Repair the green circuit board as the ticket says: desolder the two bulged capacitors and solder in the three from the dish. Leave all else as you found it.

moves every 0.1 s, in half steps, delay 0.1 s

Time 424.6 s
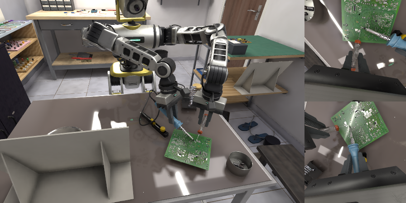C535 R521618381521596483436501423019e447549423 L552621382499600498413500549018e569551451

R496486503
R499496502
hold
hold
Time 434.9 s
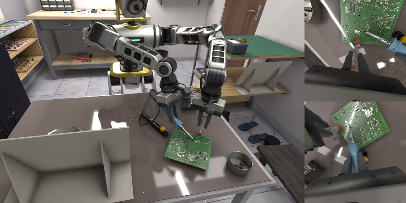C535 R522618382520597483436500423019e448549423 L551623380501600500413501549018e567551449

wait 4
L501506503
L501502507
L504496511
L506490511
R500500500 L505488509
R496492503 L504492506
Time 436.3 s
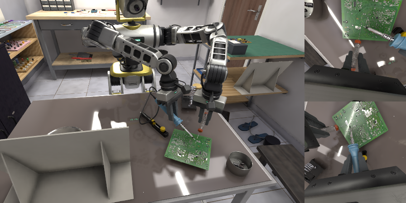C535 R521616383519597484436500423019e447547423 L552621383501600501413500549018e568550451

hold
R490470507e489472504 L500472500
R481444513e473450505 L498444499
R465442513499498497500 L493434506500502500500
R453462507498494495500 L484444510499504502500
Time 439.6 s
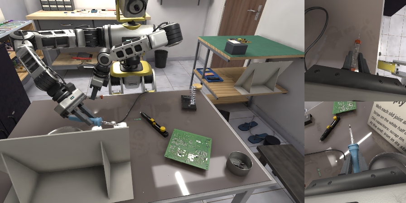C535 R442618378569570482475500403019e359562440 L428621424462593498494500600018e517549437

hold
L501522498
L501542498498502499500
L500546500
L502540501
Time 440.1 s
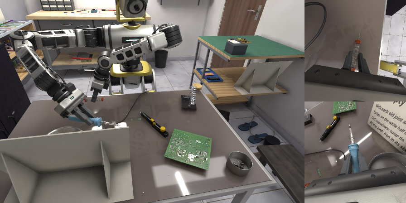C535 R442618378569570482475500403019e358562440 L429626424463593498495500600018e517551436

L502532501
L500524500
L500512500
L500504500500500500515
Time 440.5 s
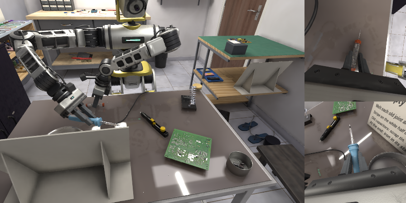C535 R442618378569570482475500403019e358562440 L429633424463593498495500600018e515555436

hold
hold
hold
L501496503
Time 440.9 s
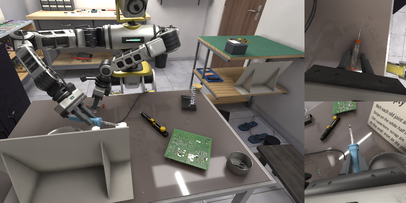C535 R442618378569570482475500403019e358562440 L429634424463593498495500600033e515555436

L500470500
L500442500
L502430501500498500500
L503430499
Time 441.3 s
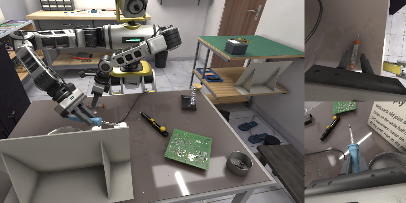C535 R442618378569570482475500403019e358562440 L429627424462593498495500600033e517552436

L510436498502492501500
L518446500505484503500
L529456496509476504500
L538464494510468507500e543466511
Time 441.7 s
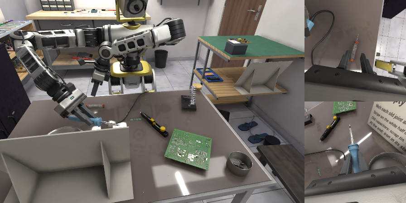C535 R442618378569570482475500403019e358562440 L431613424462592497488499599033e521544438

L552474493512458508500
L561482493515450509500
L564488490517444510500
R500494500 L567492489517442510500
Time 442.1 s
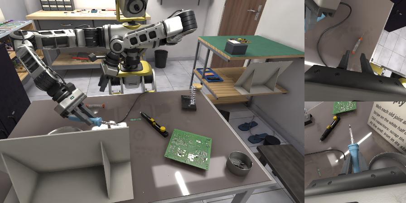C535 R442618378569570482475500403019e359562440 L442607422458590493459488590033e533537441

R500470500 L568492492519444511500
R500446500 L570490491520444514500
R502436501502502501500 L570490491520444514500
R506438501506504501500 L569492490520444514500
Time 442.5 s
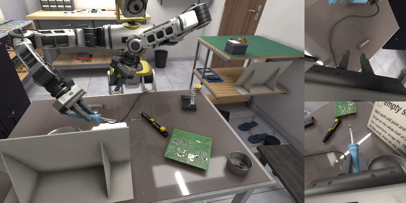C535 R442612378569570482475500403019e358560441 L457605420454588486427471562033e547532447

R515442501513512500500 L569492490520444514500e553480543
R522448499520520500500 L570490491521446516500e553482547
R530454501529528500500 L570490493520446518500e556490546
R537458502535534501500 L569490490522446519500e554496545
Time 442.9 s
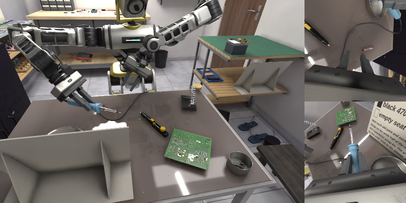C535 R445599378567572483466509406019e360555440 L473603418451585480413455520033e560528456

R541460502538538500500 L569490490522446519500e551502546
R543460502539540501500 L569490490522448519500e550506548
R542462504539540501500 L570492491523448522500e549508552
R542462504539542501500e544452485 L570492491523448522500e549516552
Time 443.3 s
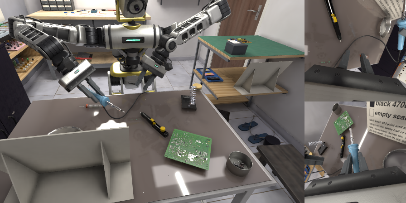C535 R454590378563577486442534426019e367546435 L488600416449581473422443477033e572528466

R540462508539542501500e545452488 L569490490523450522500e557536549
R541460512539542501500e544456492 L569490490524450524500e559552548
R536462517539542503500 L569490490525450527500e556558550
R534464522536542504500 L570490491525452527500e546552553
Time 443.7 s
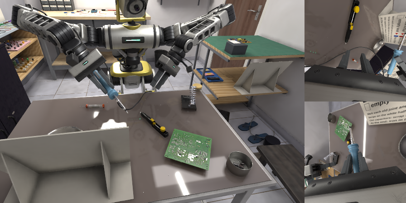C535 R463582380559580490424551461019e377536433 L503598413446577466450439439033e585536478

R530466530536542504500 L570490491523452526500e534542551
R526466534536544504500 L569490490523452526500e531542552
R523466540536544504500 L571490489525450527500e525540549
R523468544535544505500 L566492491523454526500e517528543
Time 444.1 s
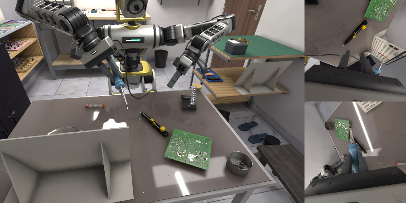C535 R470574386554584495416554502019e384527434 L519596411444573460490446416033e594546489

R521468545534544507500 L540494495513472515500
R520468542532542506500 L512498497505492504500
R511482527521526503500
hold
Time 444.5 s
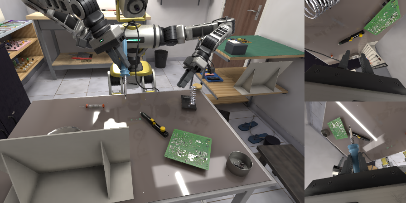C535 R475567395550587500422545543019e389518438 L528595410445571456515456411033e596550495

R500500500503500499500
hold
R500498500500500500500
hold
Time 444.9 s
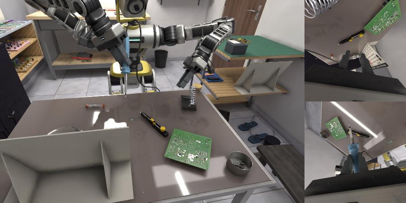C535 R475566396550587501423543548019e390518438 L528595409445571456515456411033e596550495

R500500500 B500500501
B498500506
B494500515
B490500526
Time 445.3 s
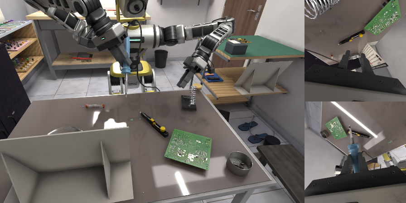C535 R476566397549587501423543547019e390518438 L529595410445571456515456411033e596550496

L503500504 B486500537
R502500501 B482499546
B478499554
B476499562
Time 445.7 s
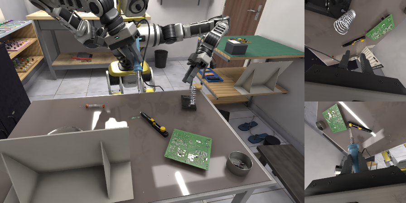C535 R487567404549587507418543538019e397518436 L538595423450571450525456414033e596550516

R502498501 L500498500500498500500 B474498568
L502500501 B472498573
B471498576
B470498577
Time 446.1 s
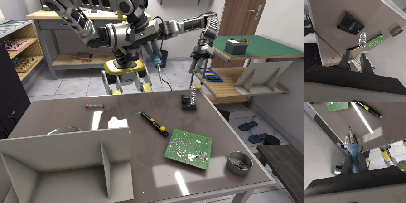C535 R503567419547587515413543523019e411518434 L550595446460571442540456420033e588550554

B470498577
B471498575
B472498572
B474498567
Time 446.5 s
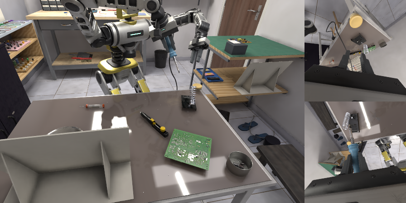C535 R521566446541587527410543499019e427518435 L559595485477571433560456433033e571550594

B477498562
L499500497 B480499554
B482499545
R498500499 B486500536
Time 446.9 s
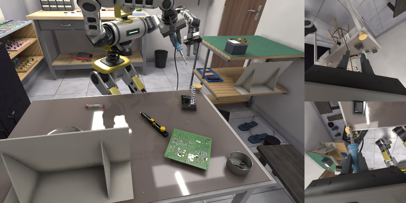C535 R530566467535587534411543482019e439518439 L559595513490571430572456446033e550550622

B490500526
B494500515
R499500497 L499500497500502500500
hold
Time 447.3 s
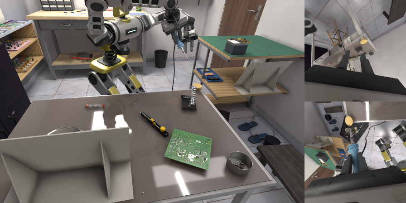C535 R532566477532587537413543475019e444518441 L557595525496571429576456452033e539550633

hold
hold
hold
R518500484504524502500
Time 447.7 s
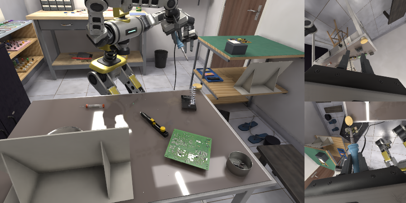C535 R532566477532587537413543475019e443518441 L557595525496571429576456452033e539550633

R537502469506550501500e504498502
R544502463506558501500e505500503
R542502462509558500500e509500504
R542500462509556500500e513500506
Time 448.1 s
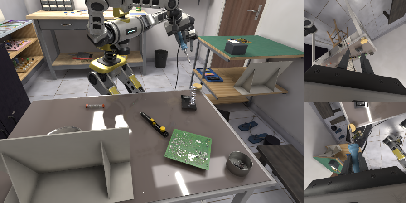C535 R538567471541586530410543503019e444517442 L557595525496571429576456452033e539550633

R542500462508556502500e518500508
R542502462508558502500e522500510
R538504462506556501500e524500511
R530510463506548501500e521504508
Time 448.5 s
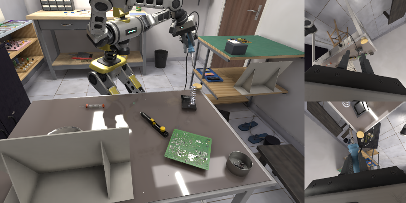C535 R547567463550585515419540544019e448517444 L557595525496571429576456452033e539550633

R523518465504538500500e519504507
R513532467503522499500
R503538470502508501500
R498526481
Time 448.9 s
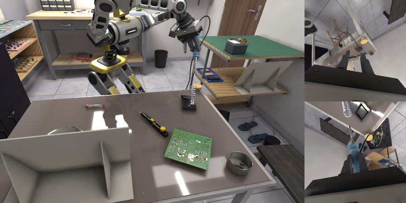C535 R552572455553585503435538566019e452519444 L557595525496571429576456452033e539550633

R498508495500500500500
hold
hold
hold
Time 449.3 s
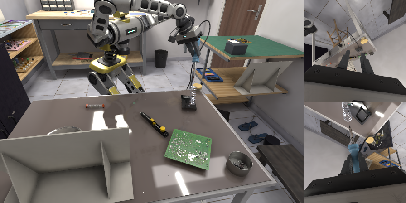C535 R552575452552585503435538566019e452520443 L557595525496571429576456452033e539550633

R501518489
R500536476e500522480
R498544471e500532471
R498542472e498528475
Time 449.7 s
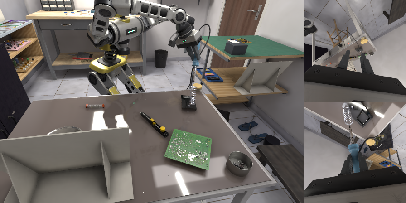C535 R552580449552585503435538566019e452522441 L557595525496571429576456452033e539550633

R499542473499500497500e498524481
R498542472e499528479
R498542472e498534477
R497540474e500532480
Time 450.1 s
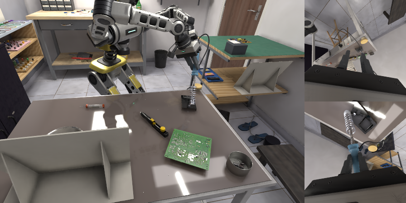C535 R552590443553585503436538566019e452529436 L557595525496571429576456452033e539550633

R498536477
R500528482
R499522484
R497518488e500516491
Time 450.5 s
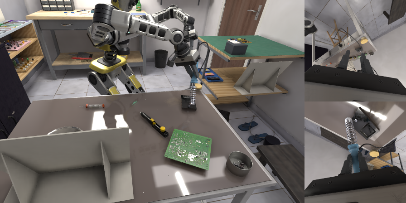C535 R551597438553585503436538566019e452534433 L557595525496571429576456452033e539550633

R499510493e499512493
Re502506496
hold
hold
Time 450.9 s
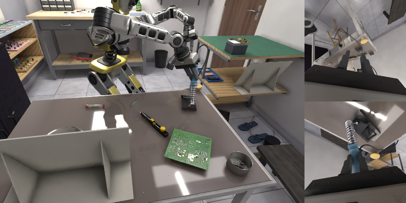C535 R551599437553585503436538566019e452537431 L557595525496571429576456452033e539550633

hold
R500500500500500500526
hold
hold
hold
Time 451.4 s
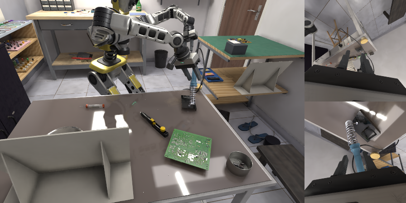C535 R551599437553585503436538566045e452537431 L557595525496571429576456452033e539550633

R491486500
R476462500
R468446498
R463444498
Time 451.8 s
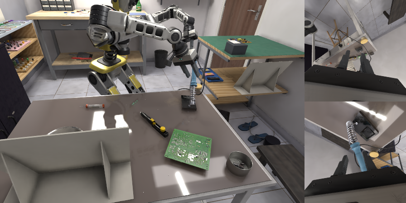C535 R548594437553585503436539566045e449535431 L557595525496571429576456452033e539550633

R464444496
R466442497
R474456499
R487480500
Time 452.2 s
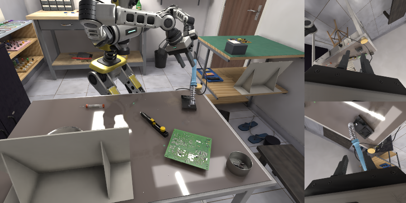C535 R540581436554584503436539566045e440531430 L557595525496571429576456452033e539550633

hold
hold
hold
hold
R480526528479490501500e490494502
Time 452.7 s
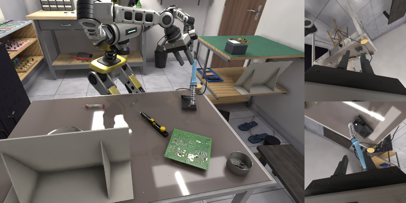C535 R539580437553585503436538566045e438530430 L557595525496571429576456452033e539550633

R460550556458478500500e483498499
R453556568450472499500e490500498
R453556568449472500500e508506497
R453558568449474505500e528514498
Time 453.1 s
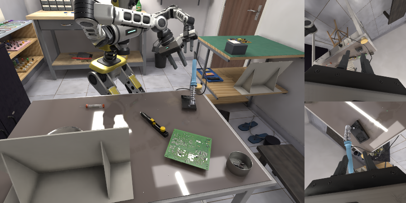C535 R532589447554584488428552545045e436530430 L557595525496571429576456452033e539550633

R455556567450474508500e550522501
R460554567451474510500e574528508
R461556568450476512500e598534522
R469560565449478514500e616546535
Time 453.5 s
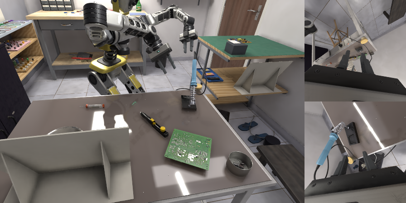C535 R523600460554579470420559512045e446534430 L557595525496571429576456452033e539550633

R480564561450478516500e626558552
R489572548453480520500e618554569
R495582529452482522486e605548582
R503590517451482524500e592550587
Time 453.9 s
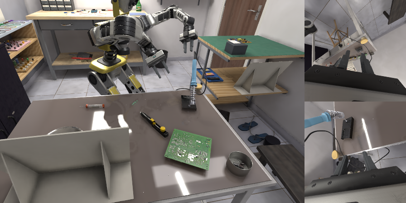C535 R518616475551569449414544474045e472545441 L557595525496571429576456452033e539550633

R511594514452482526469e579560595
R517594515453484529500
R518588513457488526500
R512552508474492517500
